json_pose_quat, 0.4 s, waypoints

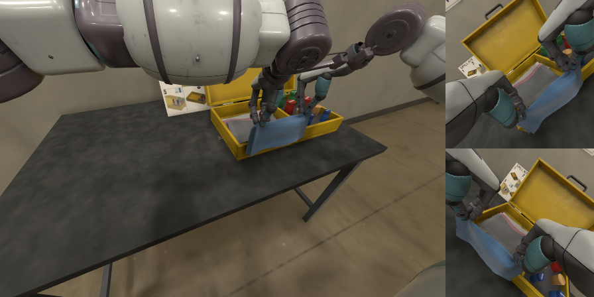R 606 -481 181, -2 -1 -100, 98 22 -2, 0, tips 20 48 152, 31 60 154, 5 62 153. L 604 -304 179, 0 0 -100, -98 20 0, 0, tips 21 -43 153, 29 -60 154, 5 -56 153. Base. Head -22 42. Camera 256 -31 434, 69 -28 -67, -37 -93 0
{"right": {"position": [0.606, -0.481, 0.181], "rotation": [0.004, -0.624, -0.781, 0.007], "gripper": 0.000, "thumb": [0.020, 0.048, 0.152], "index": [0.031, 0.060, 0.154], "middle": [0.005, 0.062, 0.153]}, "left": {"position": [0.604, -0.304, 0.179], "rotation": [0.001, -0.633, 0.774, 0.002], "gripper": 0.000, "thumb": [0.021, -0.043, 0.153], "index": [0.029, -0.060, 0.154], "middle": [0.005, -0.056, 0.153]}, "base": [0.000, 0.000, 0.000], "head": [-0.384, 0.734]}

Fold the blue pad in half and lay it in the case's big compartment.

{"right": {"position": [0.649, -0.482, 0.155], "rotation": [0.001, -0.625, -0.781, 0.007], "thumb": [0.026, 0.080, 0.138], "index": [0.028, 0.039, 0.143], "middle": [0.006, 0.053, 0.148]}, "left": {"position": [0.647, -0.304, 0.154], "rotation": [0.002, -0.632, 0.775, -0.001], "thumb": [0.026, -0.076, 0.139], "index": [0.029, -0.040, 0.144], "middle": [0.007, -0.049, 0.148]}, "head": [-0.382, 0.734]}
